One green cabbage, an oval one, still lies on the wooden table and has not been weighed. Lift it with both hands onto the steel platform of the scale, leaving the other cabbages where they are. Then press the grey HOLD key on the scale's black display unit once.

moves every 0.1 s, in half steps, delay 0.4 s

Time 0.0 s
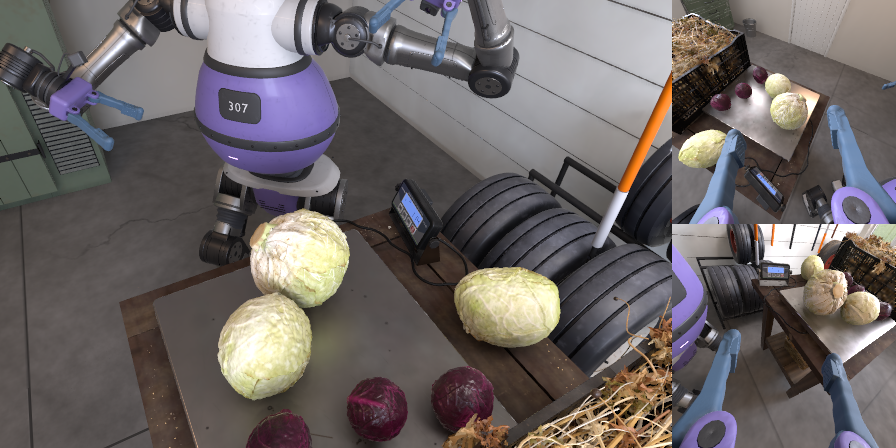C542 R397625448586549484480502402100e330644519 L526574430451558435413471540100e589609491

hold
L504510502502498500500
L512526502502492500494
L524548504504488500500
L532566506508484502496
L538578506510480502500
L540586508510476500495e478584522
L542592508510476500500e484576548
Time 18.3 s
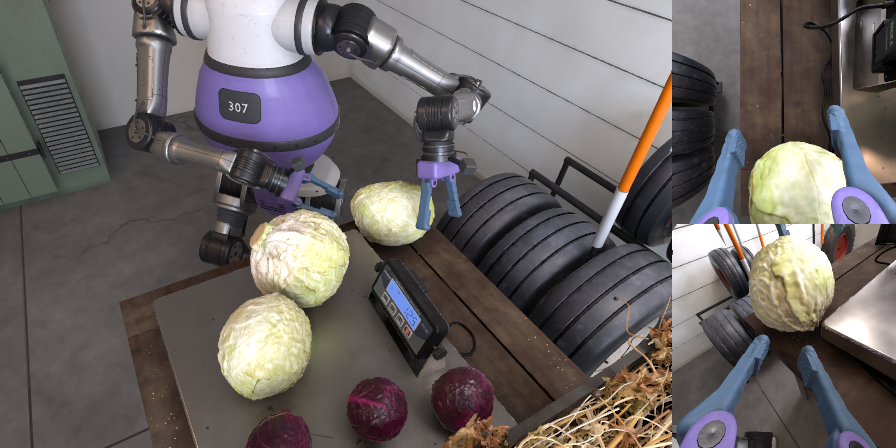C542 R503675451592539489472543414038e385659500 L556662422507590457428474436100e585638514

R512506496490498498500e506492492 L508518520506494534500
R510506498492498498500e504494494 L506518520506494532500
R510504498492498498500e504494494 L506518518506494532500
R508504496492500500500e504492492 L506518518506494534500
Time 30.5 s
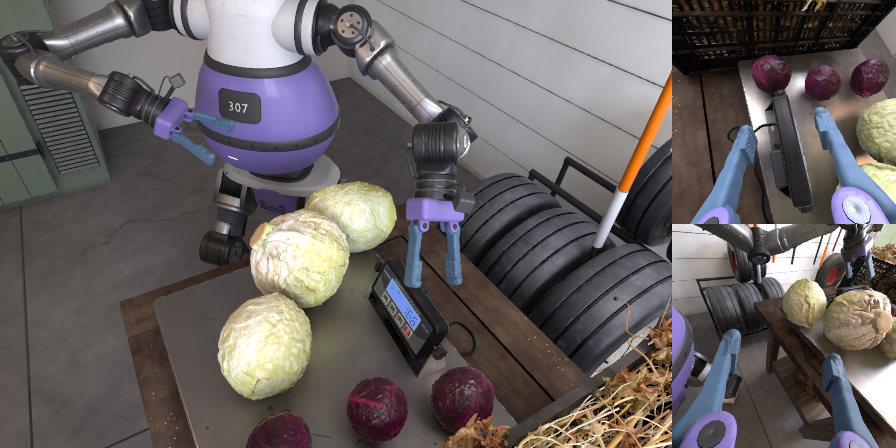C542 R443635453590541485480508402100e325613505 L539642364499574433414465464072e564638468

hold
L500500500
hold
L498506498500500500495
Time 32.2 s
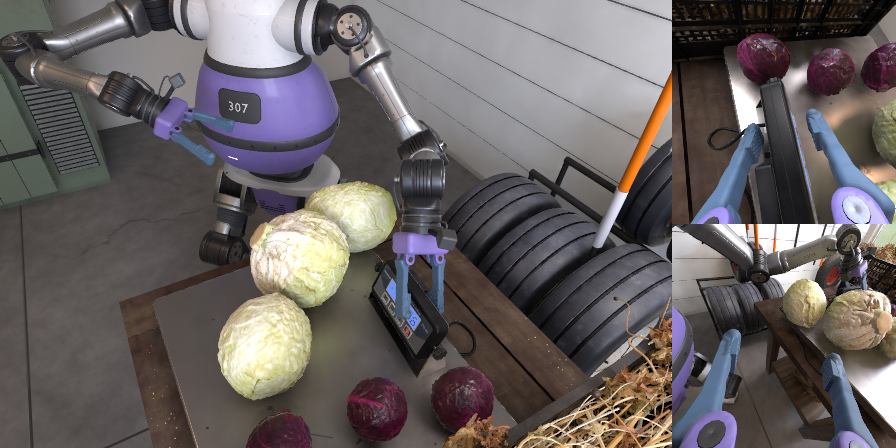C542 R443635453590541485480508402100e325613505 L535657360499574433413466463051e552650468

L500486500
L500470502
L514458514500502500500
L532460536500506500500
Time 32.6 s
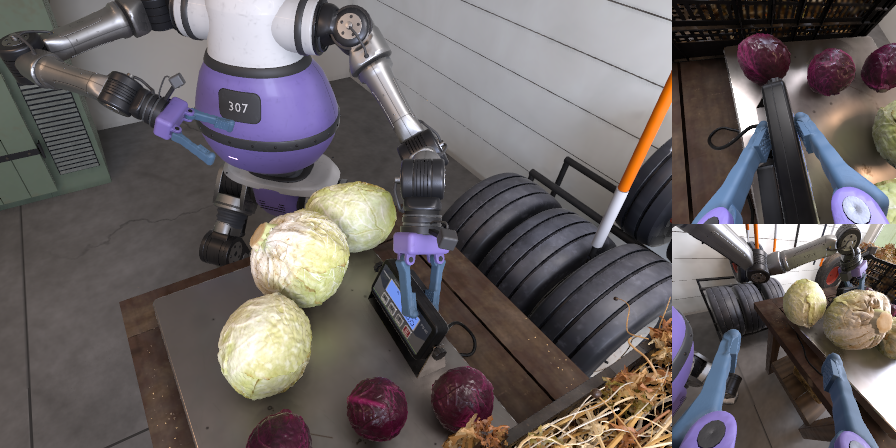C542 R443635453590541485480508402100e325613505 L535657360499574433414466463027e552650468

L552474554500512500500
L564488566500514500500
L568496572500514500500
L570498574500514500500
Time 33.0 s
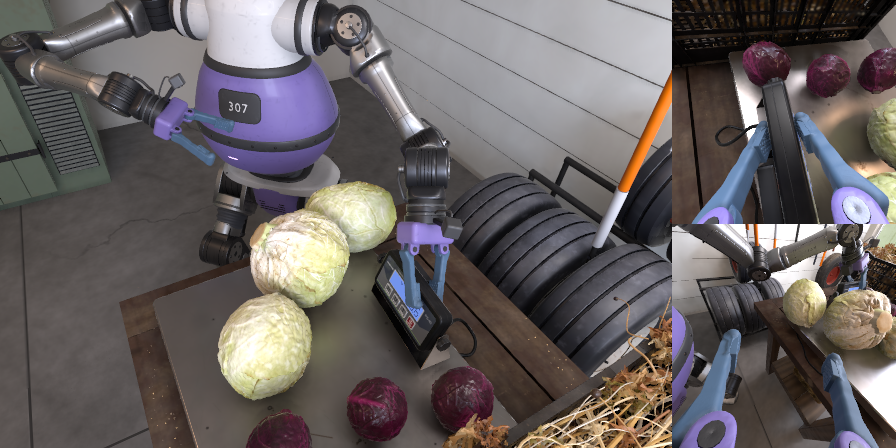C542 R443635453590541485480508402100e325613505 L537651363498574433413466464027e554649467

L566498576500514500500e536510574
L560498580500512500500e522518572
L541504588502508500500
L521508596502504500500
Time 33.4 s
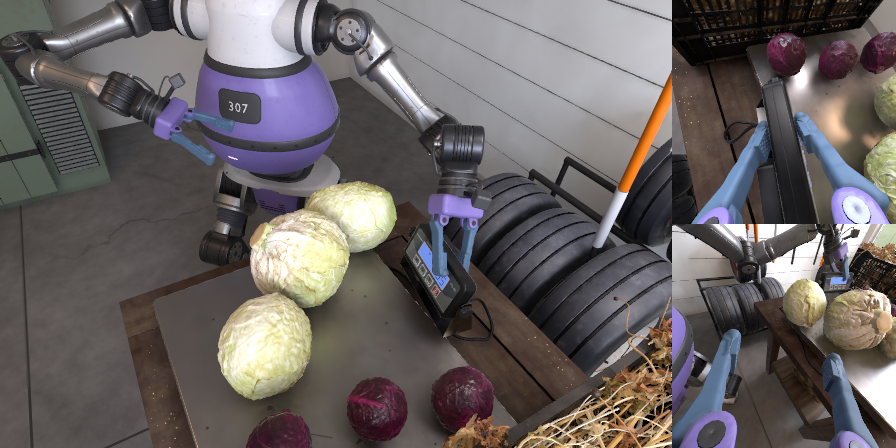C542 R443635453590541485480508402100e325613505 L551649377491574433410466474027e566648480

L499512598
L479514598500498500500
L469516596502494500500
L465516596502494500500
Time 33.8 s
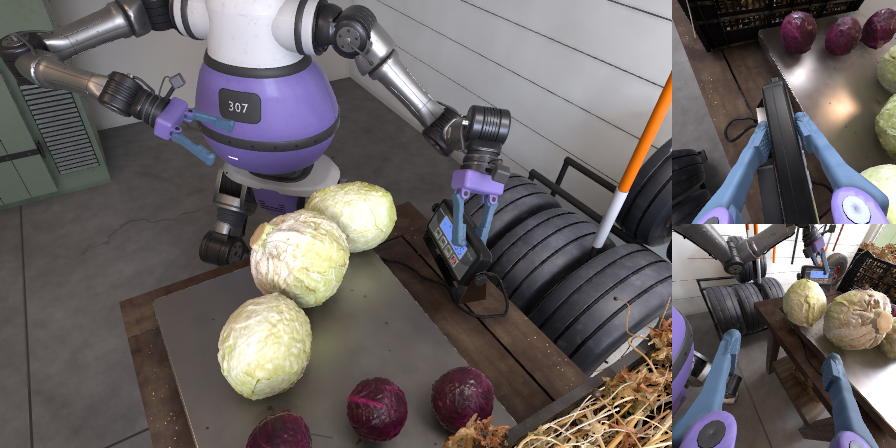C542 R443635453590541485480508402100e325613505 L561650396486574434408465481027e572652497

L465520592502494500500
L469524586502494500500
L476534564
L486546538
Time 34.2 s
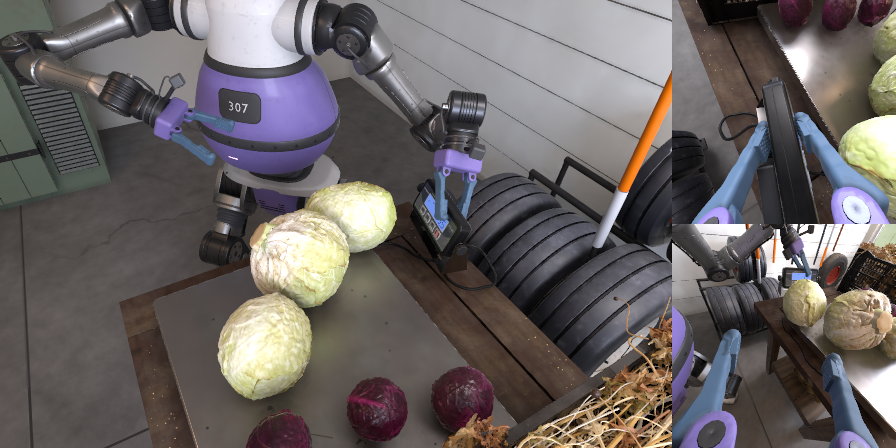C542 R443635453590541486481508402100e325613505 L556653417488574434408466479027e567661515

L492546516
L498536506502498502540
L500520502502498500540
L500506502502500500540
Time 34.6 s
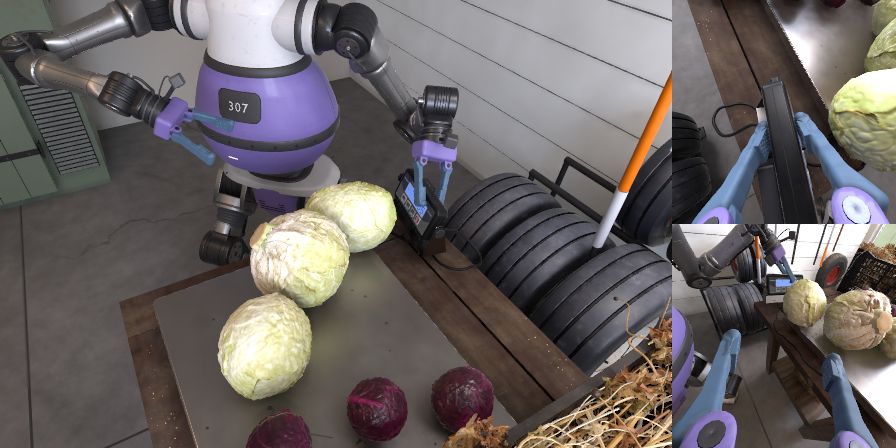C542 R443635453590541485480508402100e325613505 L550660432490574433409466476027e559667532

L500502502502500500531
hold
hold
hold
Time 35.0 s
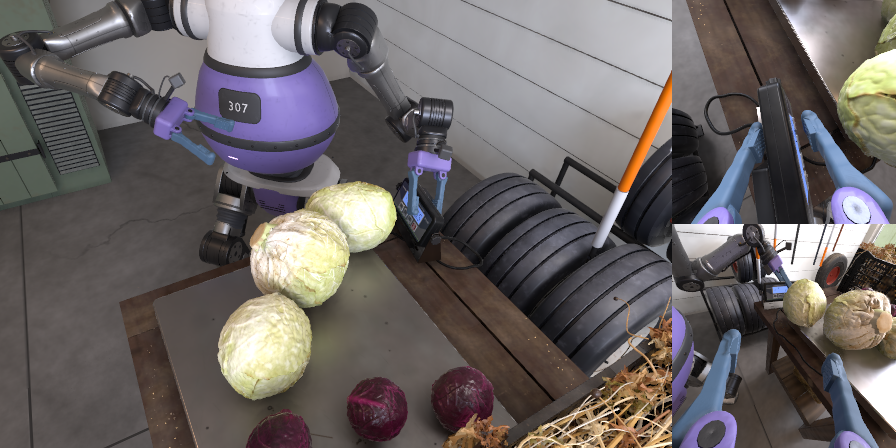C542 R443635453590541485480508402100e325613505 L550666434490574433409466476044e554668538

L502490504
L504478512
L506472526504502502500
L504470540508504502500
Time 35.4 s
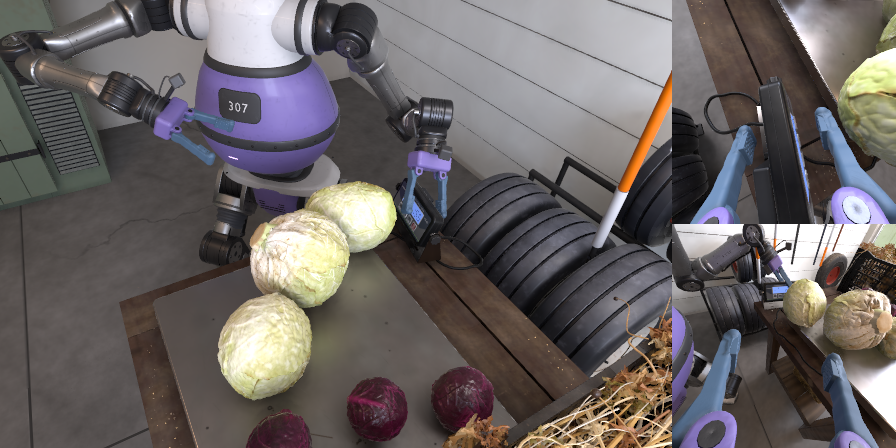C542 R443635453590541485480508402100e325613505 L550667434490574434409466475075e554668538

L500480550512506504500
L496496554518506504500
L494504548518506504500
L494504538514506504500
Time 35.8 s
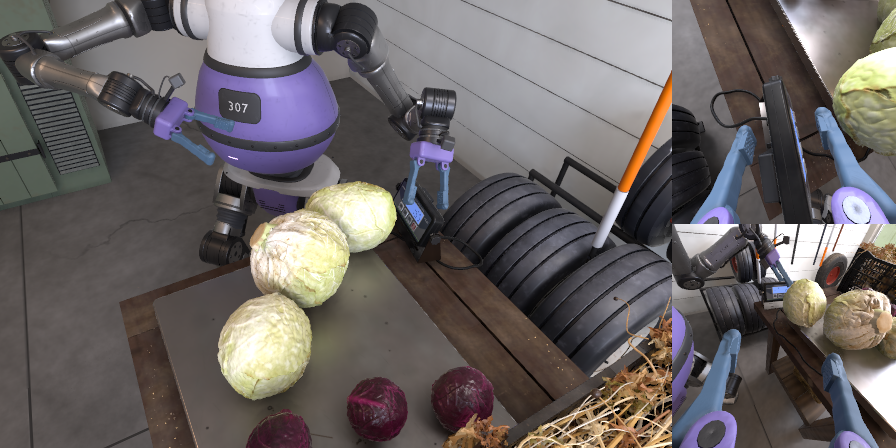C542 R443635453590541485480508402100e325613505 L551662438489575435409466476075e556667539

L496502522
hold
hold
hold
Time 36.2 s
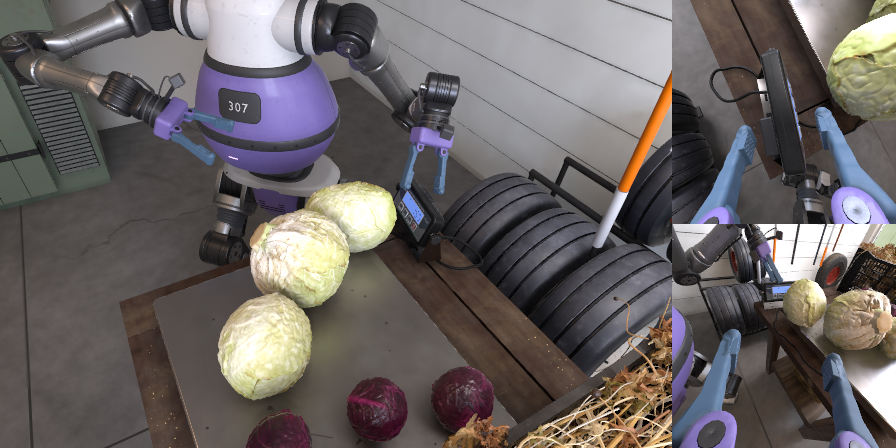C542 R443635453590541485480508402100e325613505 L550661449484582445409466476075e558664543

L500500500
L498506502500500502500
L494522508496502504500e466514524
L488540510492504506500
L480554504
